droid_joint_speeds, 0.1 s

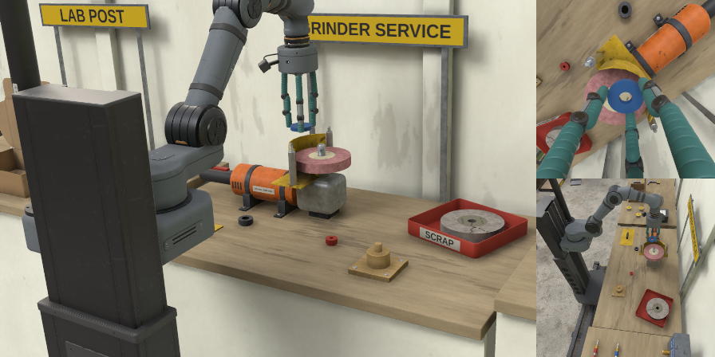R joints -2 2 31 74 -26 89 -28, 629 6 252, 0 0 -100, -3 100 0, 54. Torso joints 750. Camera -927 -972 753, 77 54 -33, 55 -83 -6

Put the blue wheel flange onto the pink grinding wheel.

[0.21, 0.02, 0.16, 0.03, 0.19, -0.31, -0.53, 0.62, 0.000]
